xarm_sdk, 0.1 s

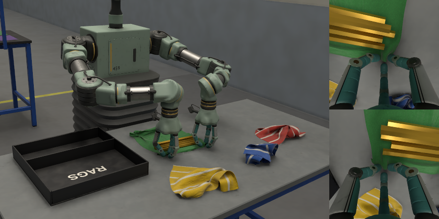R 557 -82 15, 0 0 -100, 48 88 0, 16, tips 0 -16 146, 15 9 146, -13 7 147. L 565 96 15, 0 0 -100, -57 82 0, 19, tips 0 18 146, 16 -10 146, -14 -8 147. Base. Camera 1580 -873 655, -75 56 -34, 59 81 4
right.set_servo_cartesian([557.1, -81.8, 15.1, 179.9, 0.1, 151.5])
right.set_gripper_position(96)
right.move_thumb(0.0, -15.7, 146.1)
right.move_index(15.2, 8.8, 146.4)
right.move_middle(-12.9, 7.2, 146.9)
left.set_servo_cartesian([564.9, 96.3, 15.5, 179.9, -0.1, -144.9])
left.set_gripper_position(113)
left.move_thumb(0.0, 17.5, 145.9)
left.move_index(15.7, -10.0, 146.4)
left.move_middle(-14.0, -8.2, 146.8)
base.move(0.0, 0.0, 0.0)

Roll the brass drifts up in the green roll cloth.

right.set_servo_cartesian([555.3, -80.6, 10.8, 180.0, 0.0, 151.5])
right.set_gripper_position(47)
right.move_thumb(0.0, -11.7, 146.1)
right.move_index(11.2, 6.8, 146.4)
right.move_middle(-7.9, 4.3, 145.9)
left.set_servo_cartesian([562.9, 94.4, 10.6, 179.8, -0.1, -145.0])
left.set_gripper_position(70)
left.move_thumb(0.0, 14.1, 146.8)
left.move_index(12.2, -7.0, 146.3)
left.move_middle(-9.5, -5.2, 146.8)
base.move(0.2, 0.0, 0.0)
